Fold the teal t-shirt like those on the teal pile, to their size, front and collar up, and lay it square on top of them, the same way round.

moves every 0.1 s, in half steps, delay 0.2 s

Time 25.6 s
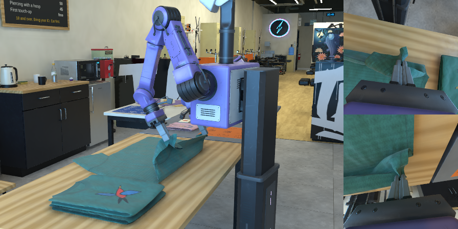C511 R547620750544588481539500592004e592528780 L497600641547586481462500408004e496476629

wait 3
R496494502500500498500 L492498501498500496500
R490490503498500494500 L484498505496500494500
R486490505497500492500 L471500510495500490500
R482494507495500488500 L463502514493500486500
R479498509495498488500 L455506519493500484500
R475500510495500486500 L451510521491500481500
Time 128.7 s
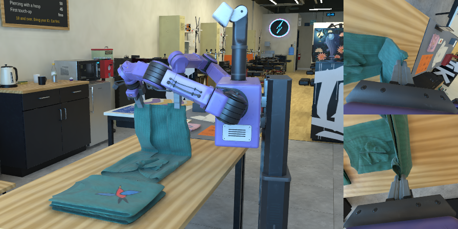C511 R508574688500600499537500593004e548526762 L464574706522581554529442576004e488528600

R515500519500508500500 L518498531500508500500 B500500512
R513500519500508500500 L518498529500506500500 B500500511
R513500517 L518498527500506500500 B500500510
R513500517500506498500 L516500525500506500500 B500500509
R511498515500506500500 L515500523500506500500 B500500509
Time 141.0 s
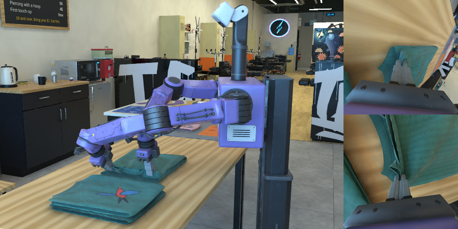C511 R480630617510597523537475589004e501549679 L437629635527573563528431567004e489562558

R502498498498500502500 L498496500
R498498494 L496496494e502504496
R493496486496500502500 L493494486498500502500e503506492
R491496479494500502500 L491496477e503504490
R490494473492500503500 L490494473
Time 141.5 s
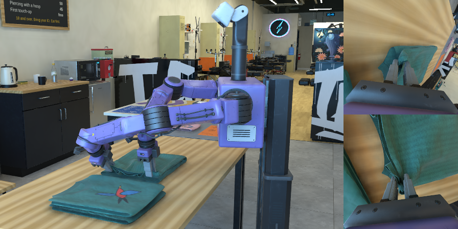C511 R480630616509597522537476590020e501549679 L436629634527573563528431567019e489561558

R490494473490500503500 L490492475496500502500
R490490475490500505500 L491490477494500502500
R491486481488500505500 L493486482492500503500
R493482484488500505500 L493482484490500503500
R495478488488500505500 L495476488488500505500
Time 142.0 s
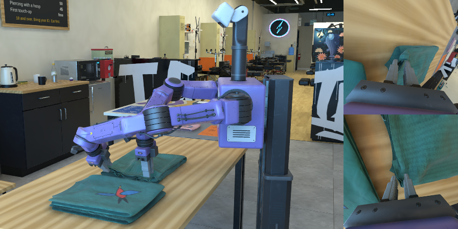C511 R478628611507598516538482591020e502550678 L434627629526575561529434569019e490561556

R497474492488500505500 L497474490486500505500
R500470496488500505500 L498468496484500507500
R500464500488502505500 L500466500484500507500
R502462504488500505500 L502462504484500507500
R502460504488500503500 L502462506484500507500
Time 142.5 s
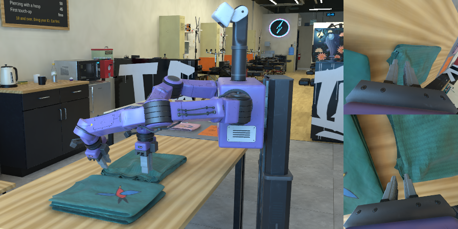C511 R477623609503600508538492592020e501548681 L433622627523581554531441575019e490556555

R504462506490500503500 L502462506484500507500
R504466506492500503500 L502466504484500507500
R502476504 L504476502
L502486502
hold
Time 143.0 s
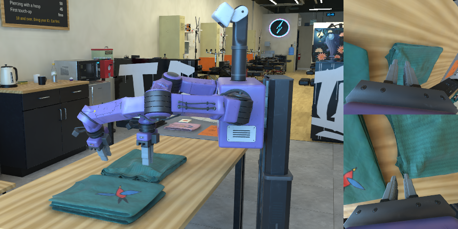C511 R477616610500600500539500592020e500544688 L434615628518588545534452581019e490548556

hold
R500500500
hold
B500500502
B498500508
B496500516
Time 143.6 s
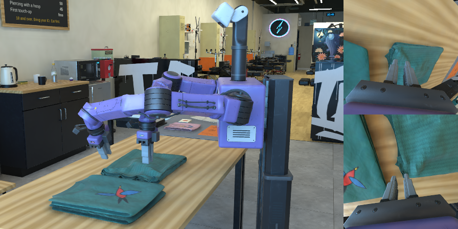C511 R477615610500600500539500592020e500544689 L434614628518588543534453582019e490546556

B494500525
L502498496 B493500533
B491500541
R502500498 B489500548
B487499555
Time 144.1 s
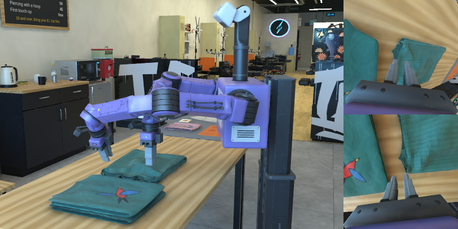C511 R482615603500600500532500595020e499544684 L437614618515588544529453584019e498546550

L504498498 B485499562
B484499567
B483499572
B482499576
L500500500 B481499580
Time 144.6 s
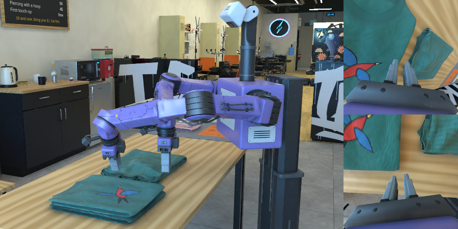C511 R498615583500600500512500599020e498544665 L451614588506588547511453588019e525546534

R502498500 B481498582
B481498585
B480498585
B480498585
B480498584
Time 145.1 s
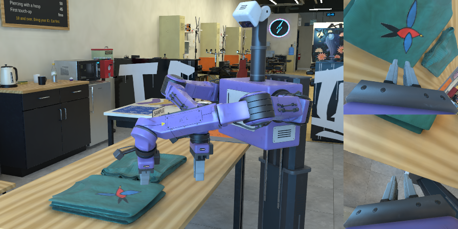C511 R528615561500600500483500598020e504544640 L482614553492588546485453587019e568546523

B481498582
R500500500 B481498579
B482498577
B483498572
B484499567
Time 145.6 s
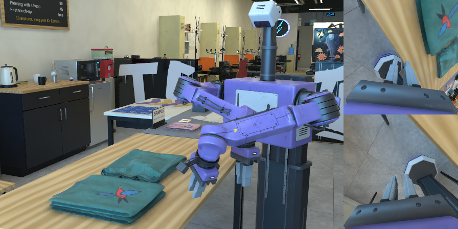C511 R564615549500600500453500589020e517544617 L523614527478588542459453578019e614546525

B485499561
B487499557
B489499550
R498500500 L498500500 B490499543
R496500500 B492499535
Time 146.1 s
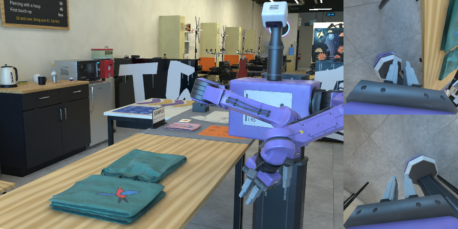C511 R595615548500600500433500575020e533544602 L560614516469588535441453566019e649546536

L496500502 B494499527
B496499518
B498499510
R498500500 L496500500 B502499503
B509499501
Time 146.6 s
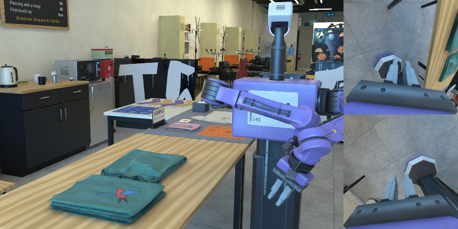C511 R609615550500600500425500566020e541544597 L578614515465588531434453558019e664546544

B518499501
B528500503
L498504496 B538500505
R498502496 B546500506
B553500505
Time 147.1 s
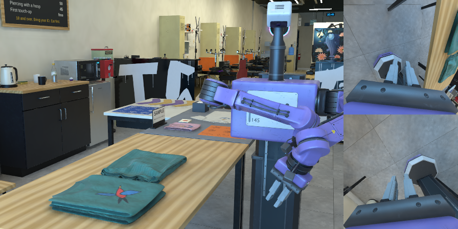C511 R606615544500600499425500567020e538544591 L574614509465588531434453559019e661546538

B559500505
B565500504
B568501504
B570501504
B571501503
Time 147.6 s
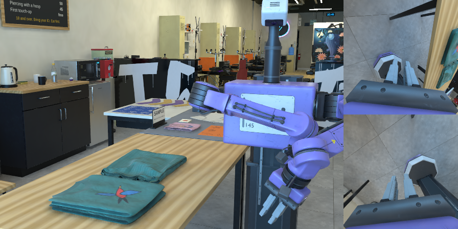C511 R594615518500600500425500566020e526544564 L563614483465588531434453559019e650546512

B571501501
B569501501
B565501500
B560501500
B554501499
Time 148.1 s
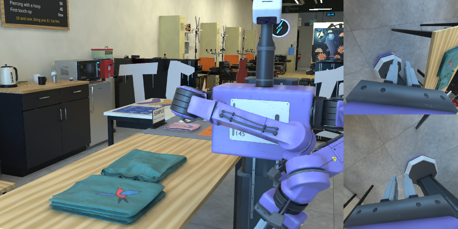C511 R580615484500600500425500566020e512544530 L549614448464588531433453558019e635546479

B547500499
B539500498
B530500499
B520500500
B510500500
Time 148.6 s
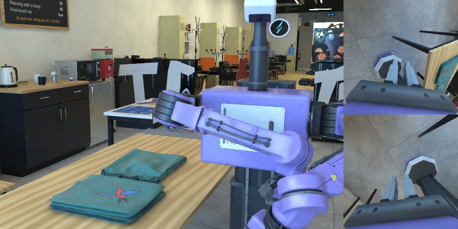C511 R569615458500600500425500566020e501544505 L538614423465588531433453558019e624546454

B503500498
B501500493
B502500486
B504500479
R496502498 L496502498 B505500473
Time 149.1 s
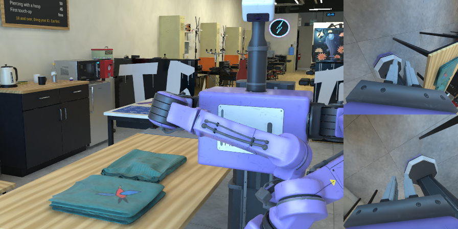C511 R567615454500600500425500566020e498544500 L536614418465588531434453558019e622546448

B506500467
L498500502 B506500462
B507500456
B508500450
R498500500 L498500500 B510500445
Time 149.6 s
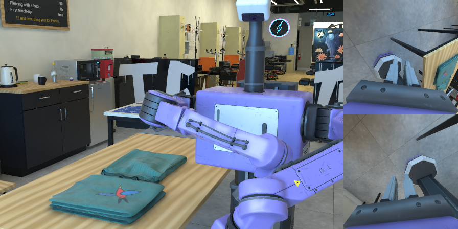C511 R554615452500600500432500573020e491544506 L520614420468588534440453565019e608546442

B511500440
B511500435
L498500502 B512500431
B513500427
R498500502 B513499423
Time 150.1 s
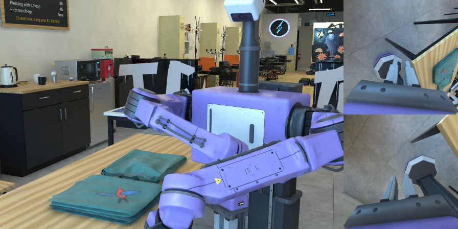C511 R529615454500600500449500586020e479544519 L489614430476588540455453576019e580546433

B514499419
B514499418
R500498502 L500498502 B515499416
R500498502500502500500 L500498502500502500500 B515499413
B515499412
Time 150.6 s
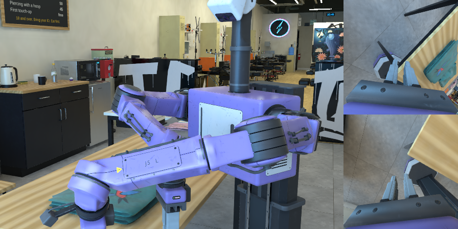C511 R497615465500600500474500597020e467544541 L452614453488588545477453585019e540547430

B515499411
B516499411
B516499411
B515499412
B515499413
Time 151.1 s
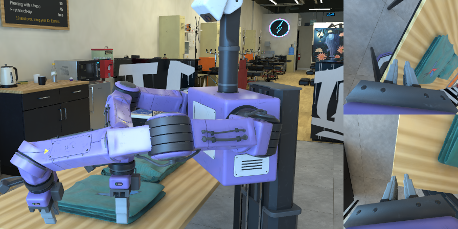C511 R466615487500600500507500600020e461544569 L419614490503588547506453588019e496547440

B515499415
B514499417
B513499420
B513499424
R502500498 B513499428
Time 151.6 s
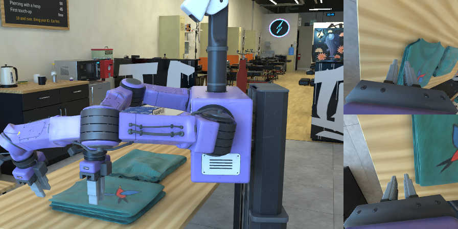C511 R444615517500600500538500593020e465544597 L400614534518588544533453582019e458547464

B512499432
B511499436
B511499441
L502498498 B510499446
L500500498 B509499452
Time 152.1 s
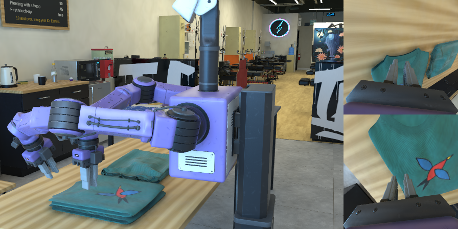C511 R434615546500600500560500580020e474544618 L396614574528588537553453571019e433547491

B507499458
R500498498500498500500 L500500498500498500500 B506499464
B505499470
L500498498 B505500476
R500500498 B503500482
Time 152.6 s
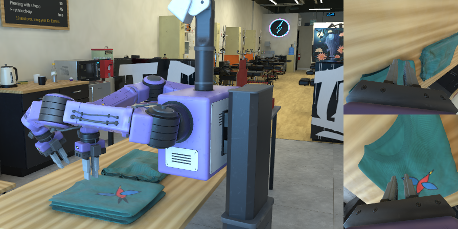C511 R431615567500600500573500568020e483544630 L398614601534588532564453560019e421547512

L498500496 B502500488
hold
hold
hold
hold
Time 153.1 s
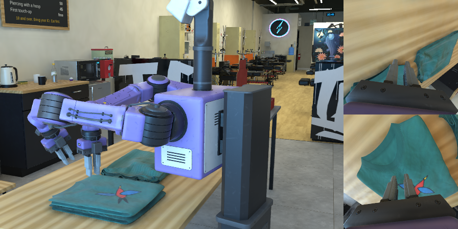C511 R431615574500600500576500564020e487544634 L400614609536588530567453557019e417546520

hold
R511498509500496500531 L508498507498496502532
R523498518502494498500 L515498511496494504500
R536496528502490498500 L523498518494492504500
R542496535502490498500 L527498520494490506500
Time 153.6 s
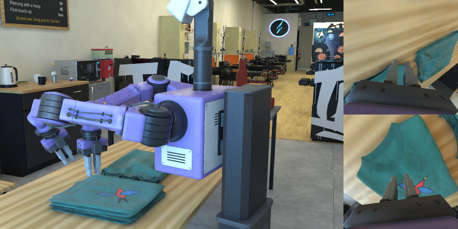C511 R431615573500600500576500565035e487544634 L400614609536588530567453557025e418546519

R548496537502488498500 L528498524494488506500
R550498539504488498500 L532498524492486505500
R553500540504486496500 L534500524492486505500
R555500544504484496500 L536500526492486505500
R557502546504484496500 L538502527491484507500
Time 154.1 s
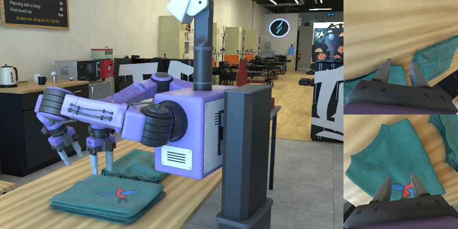C511 R439614580501600502571498570051e491541642 L405614613530591528564458564051e418543522

R559502548504484496500 L538502531489484507500
R561504548504484496500 L540504531489484507500
R563504548504484496500 L538506531489484507500
R563506548504484496500 L540508529491484507500
R563508548504484496500 L540510529489484507500
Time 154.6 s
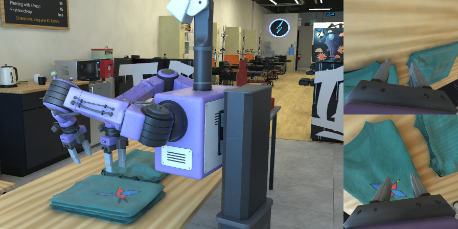C511 R450615589502600505563495577051e497538652 L413614619523594525559466573051e421538527

R561510548504484496500 L540510529489484507500
R561512548504484496500 L540512529489484507500
R559512546504484496500 L538512529491484507500
R559514546504484496500 L538514527491484507500
R555514544504484496500 L536516526491484507500
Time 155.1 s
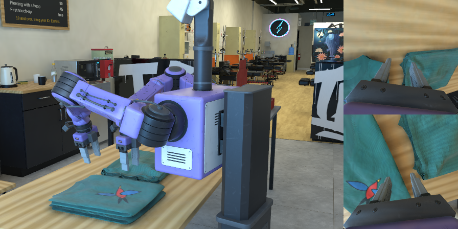C511 R463616598503600508554492584051e505536661 L421616624516597521551474582051e425533536

R553514542504486496500 L534514526491486507500
R552514539504486496500 L532514524492486505500
R548514537504488496500 L531514522492488505500
R544514533504488496500 L529514520494488506500
R538512529502490498500 L525514518494490506500
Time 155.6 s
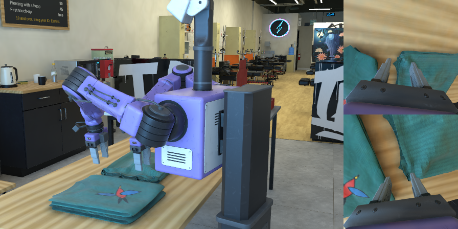C511 R474619607505599511544489589051e513535668 L428619630509598516543482588051e431531545

R527508520502492498500 L517510511
hold
hold
R500500500
hold
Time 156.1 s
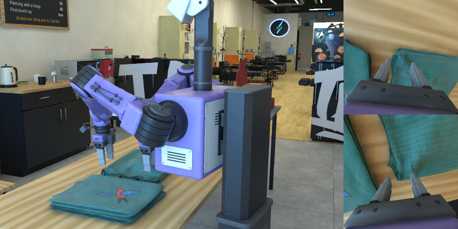C511 R481621613505599513538486591051e519534671 L433622633505599512538486591051e435531550

hold
R500506500 L500504500
R500512500 L500510500e494512500
R500518500 L500518500
R498520500 L500522500
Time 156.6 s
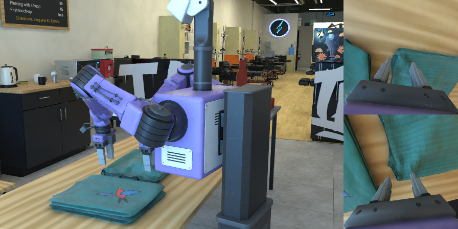C511 R481622613505599513538486591051e519534671 L433622633505599513538486591051e435531550

R498524500 L500524498
R498526502 L500524498
R500526502 L500526498
R500526500 L502528498
R498528500 L500528500
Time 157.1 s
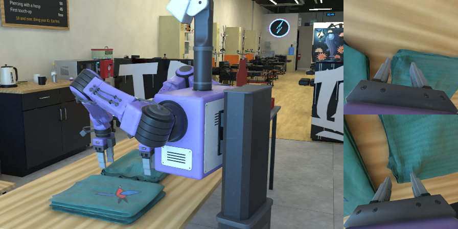C511 R481626613506599513538486591051e517537671 L433626633505599513538486591051e434534551

R498528500 L500526500
R500526500 L500526498
R500524500 L500524498
R498522500 L500522498
R498518500 L500518500
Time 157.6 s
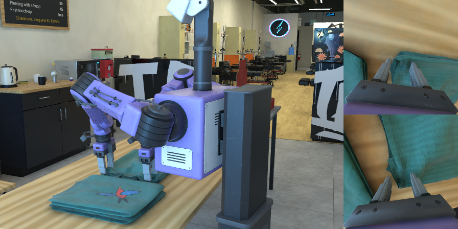C511 R481631613506599513538486591051e515540671 L433631633505599513538486591051e434536552

R500512500500502500500
hold
hold
hold
hold
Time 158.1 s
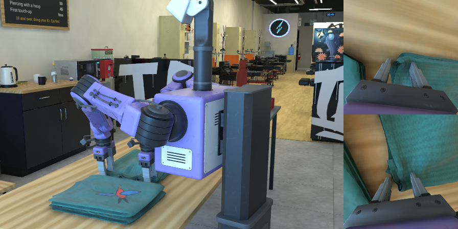C511 R480635613506599513539486591051e514542670 L433635632505599513538486591051e434538553

R500502500 L502502500
L502504500
R500504502 L502508500
R500504502 L500508500
R500506502 L500508500
R500506500 L500508502
L500508502
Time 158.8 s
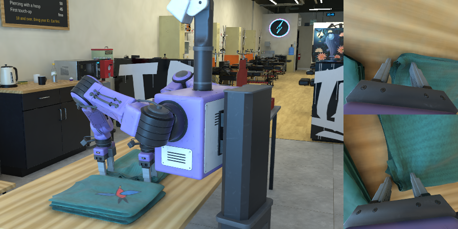C511 R480635613506599513539486591051e514542670 L433636632505599513538486591051e434539553

R500504500
L500506500500500498500
hold
R500504502
hold
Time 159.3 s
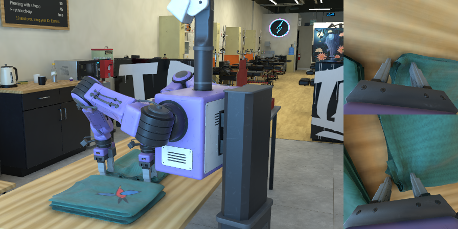C511 R481636613506599513539486591051e514542670 L433636633505599513538486591051e434539553

R500506502 L500508500500500500500
hold
L500506500
R500504502
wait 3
R500504502500500500493 L500506502500500500493
hold
L500506500500500500493
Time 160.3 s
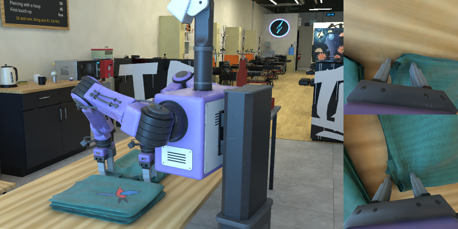C511 R481636613505599513539486591051e514542671 L433636632505599513538486591051e434539553

R498504500500500500493 L500506500
L498506498500500500493
R498506498500500500493 L498508498
L498508498498500500493
R498506500498500500493
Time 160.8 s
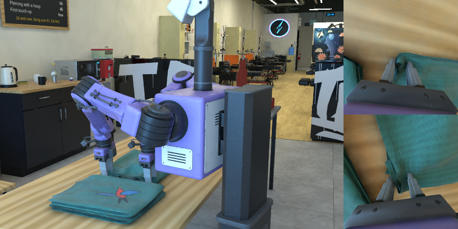C511 R481636613506599513539486591038e514542670 L433636633505599514538485591031e434539553

R498504500 L498508496498500500493
R498506500498500500493
L496510496498500500493
R498506498498500502493
L496508496496500500495
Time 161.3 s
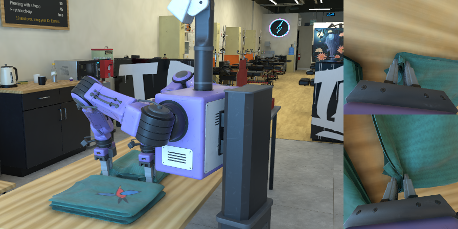C511 R481636613506599513539485591019e514542670 L433636633506599514538485591018e434539553

R498506498498500500495
L498510498498500500497
R498506500498500500497
L498510498
L498508498
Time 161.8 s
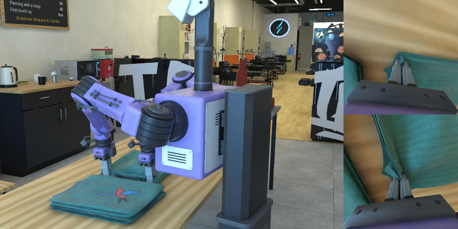C511 R481636613506599513539486591008e514542670 L433635633506599514538485591007e434539553

L498508498498502500497
R500506500500500500497
hold
hold
hold
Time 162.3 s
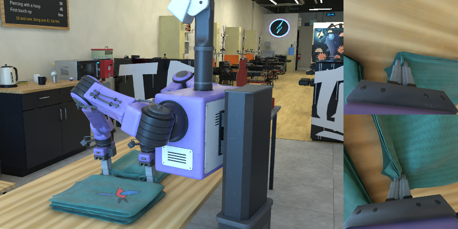C511 R481636613505599513539486591005e514542670 L433635633506599514538485591006e434539553

L498508498
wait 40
R500502504 L500506502
R500498506 L500502504
R501494508498498500500 L502500506
R501492508 L503498508498500502500
R501492510 L503498510
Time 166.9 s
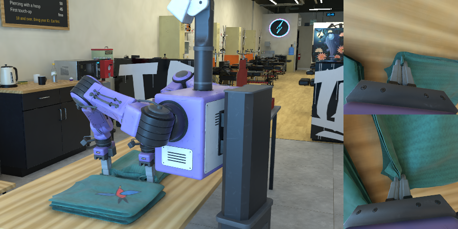C511 R481635613505599513539486591005e514542671 L433635633506599514538485591006e434539553

R501494510 L503500510
R501496508 L503502510498500500500
R501498508 L503502510
hold
hold
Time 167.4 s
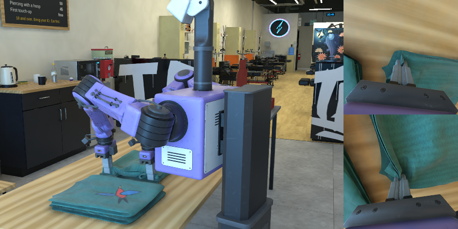C511 R481634615505599513538486591005e517541672 L434634634505599513538486591005e435539554

hold
hold
R500498500502500498538 L502500502502500500537
L502498502504498500500
R500496498
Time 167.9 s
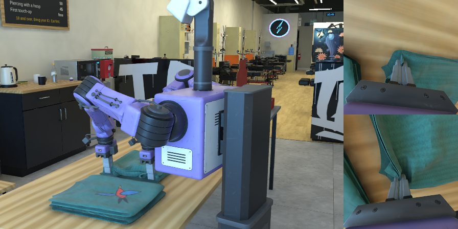C511 R481634616505599513538486591008e517541672 L434634635505599512538487591005e436539555

R500498498502500500500
R500500498 L500500500
R500504500 L502504500
R500506500 L502506500
R500508500 L500508500
